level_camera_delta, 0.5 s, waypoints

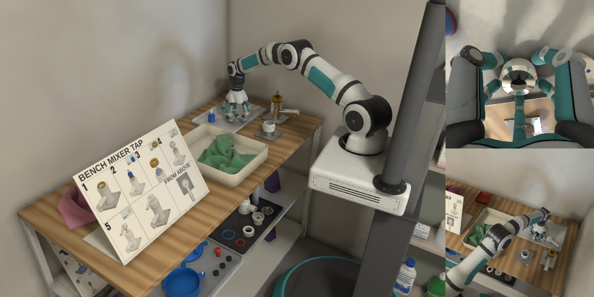R 62 847 1659, 0 100 1, 98 0 -20, 67, tips 0 -42 146, 39 -13 146, 24 34 146, -25 34 146, -40 -13 146. Base. Camera 871, 0 53 85, 100 1 0

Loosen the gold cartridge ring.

R526397503500507500501t500500500i501500500m500500500r501500500l500500499 B500500500
